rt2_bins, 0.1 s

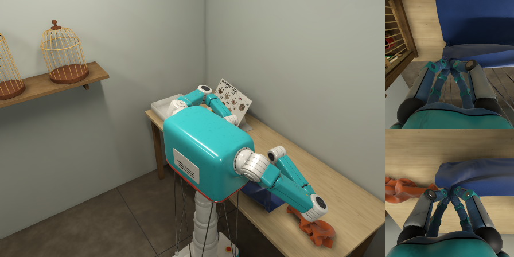R 253 -237 193, 1 -1 -100, 78 63 0, 6, tips 0 -9 123, 8 0 123, 0 11 123, -6 0 123. L 280 106 196, 0 0 -100, 62 -79 0, 2, tips 0 10 122, 6 0 123, 0 -6 123, -10 0 123. Base. Camera -733 -811 1353, 51 63 -59, 77 -64 -2

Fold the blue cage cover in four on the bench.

0 128 128 128 128 128 128 255 128 128 128 128 128 128 128 128 128 128 128 128 128 128 128 128 128 128 255 128 128 128 128 128 128 128 128 128 128 128 128 128 128 128
